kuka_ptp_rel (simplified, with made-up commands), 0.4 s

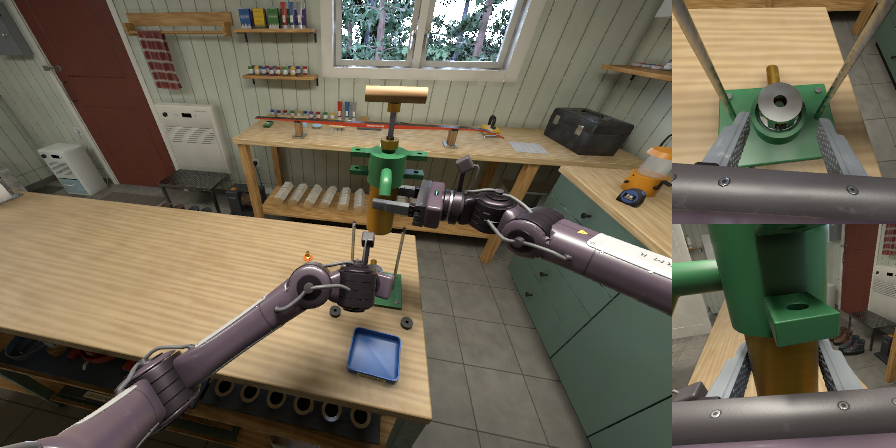R joints 92 46 -100 87 6 37 90, 628 -7 307, 21 98 -5, 98 -21 0, 58. L joints 37 20 -46 107 -39 -74 81, 582 -4 103, 73 -15 -66, -20 -98 0, 62. Torso joints 745. Base. Camera 146 13 590, 79 13 -60, 16 -99 0

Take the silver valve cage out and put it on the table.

R: PTP_REL {A1 0.08, A2 0.16, A3 -0.01, A4 0.31, A5 -0.03, A6 -0.15, A7 -0.04}
R: GRIP(47.7)
L: PTP_REL {A1 0.71, A2 -5.84, A3 4.09, A4 -6.51, A5 -2.44, A6 -2.96, A7 -1.38}
